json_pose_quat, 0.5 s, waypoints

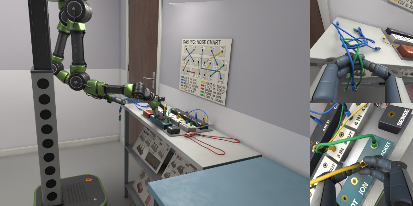R 527 -405 896, 44 -31 -84, -80 -56 -22, 0, tips 0 -7 127, 12 12 130, -12 -1 126. L 426 39 891, 90 -17 -40, -10 -98 19, 0, tips 0 4 129, 12 -2 131, -12 -3 130. Base. Camera -108 -1627 1334, 41 88 -24, 91 -41 3
{"right": {"position": [0.527, -0.405, 0.896], "rotation": [0.028, 0.837, -0.468, 0.281], "gripper": 0.000, "thumb": [0.000, -0.007, 0.127], "index": [0.012, 0.012, 0.130], "middle": [-0.012, -0.001, 0.126]}, "left": {"position": [0.426, 0.039, 0.891], "rotation": [0.107, 0.837, 0.010, 0.536], "gripper": 0.000, "thumb": [0.000, 0.004, 0.129], "index": [0.012, -0.002, 0.131], "middle": [-0.012, -0.003, 0.130]}, "base": [0.000, 0.000, 0.000]}

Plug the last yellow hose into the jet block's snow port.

{"right": {"position": [0.526, -0.405, 0.895], "rotation": [0.027, 0.839, -0.469, 0.275], "thumb": [0.000, 0.005, 0.119], "index": [0.012, -0.008, 0.118], "middle": [-0.012, -0.005, 0.123]}, "left": {"position": [0.427, 0.039, 0.890], "rotation": [0.108, 0.837, 0.009, 0.537], "thumb": [0.000, -0.003, 0.125], "index": [0.012, 0.003, 0.127], "middle": [-0.012, 0.003, 0.128]}}
